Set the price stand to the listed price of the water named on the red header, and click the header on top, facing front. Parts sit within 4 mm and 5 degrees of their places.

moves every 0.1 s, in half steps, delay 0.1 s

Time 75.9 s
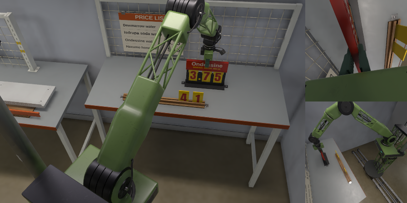C547 R569777569500600500483500401014e526638494

R500516500
R500520500
R500524500
R500528498
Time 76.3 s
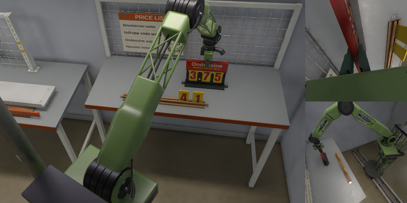C547 R569777570500600500483500401014e526638494

R500534498
R500538500
R500502502
R500502500
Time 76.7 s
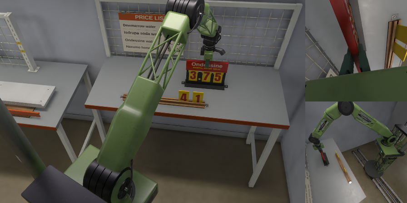C547 R569777570500600500483500401014e526639494

hold
hold
hold
hold
R498500498
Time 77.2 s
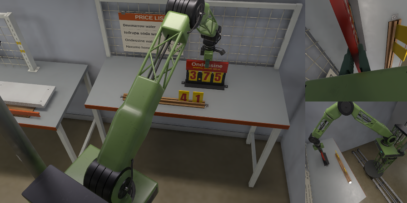C547 R569777570500600500483500401014e526638494

R498496498
hold
hold
R498500498500500500540
R498500498500500500540
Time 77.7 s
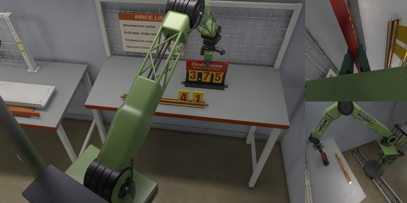C547 R569777570500600500483500401014e526638494

R500500500500500500540
R500498500500500500540
R500482500500500500540
R500462500500500500540
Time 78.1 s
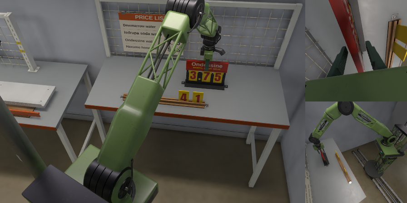C547 R569777569500600500483500401058e525638494

R500438500500500500532
R498424498
R492420485
R482428469
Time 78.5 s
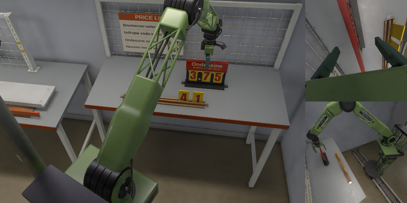C547 R569765569500600500483500401104e523631490

R471446449
R461460434
R456474425
R458482427
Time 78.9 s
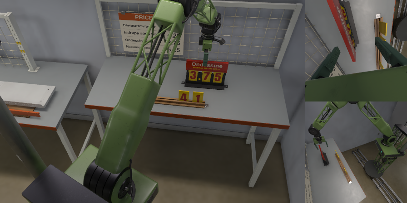C547 R563752559500600501483501401104e518616480

R468490445
R479494463
R488498482
R497500493
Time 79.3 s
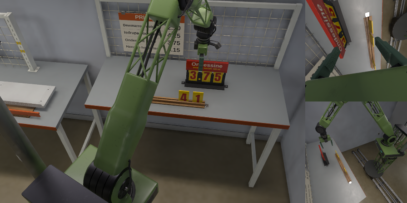C547 R555749546500600501483501401104e514607473

hold
hold
hold
hold
hold
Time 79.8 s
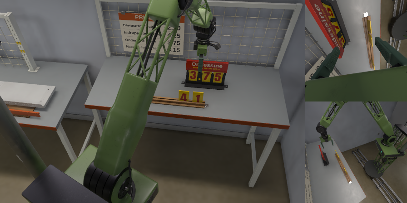C547 R555749546500600500483500401104e513606473

R502500502
hold
hold
hold
hold
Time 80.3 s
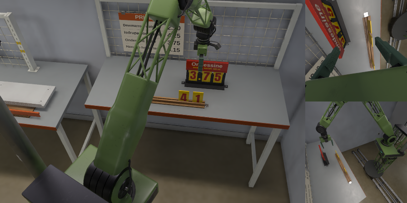C547 R555749546500600500483500401104e514606473

hold
hold
hold
hold
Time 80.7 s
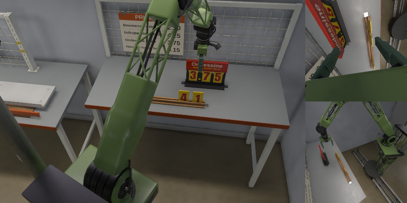C547 R555749546500600500483500401104e514606473

hold
hold
hold
hold
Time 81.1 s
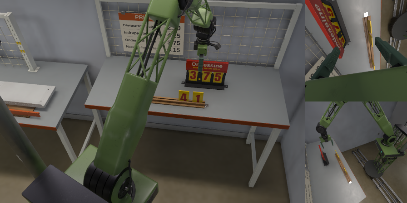C547 R555749546500600500483500401104e514606473

done
